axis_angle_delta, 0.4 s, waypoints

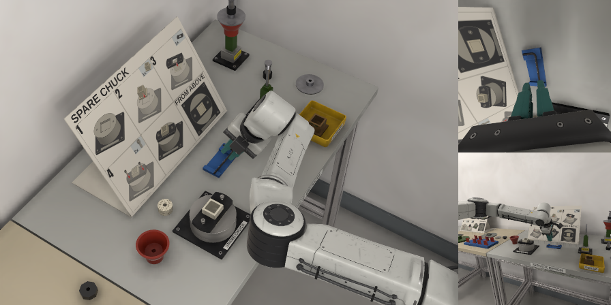R 789 -510 81, 42 -22 -88, -78 42 -47, 13. Base. Camera 725 520 1320, 4 -64 -77, -100 -7 0

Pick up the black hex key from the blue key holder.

position: 0.0 -0.8 -3.6; rotation: -0.62 -0.77 -0.14 1.9; gripper: 1.3
base: 0.0 0.0 0.0
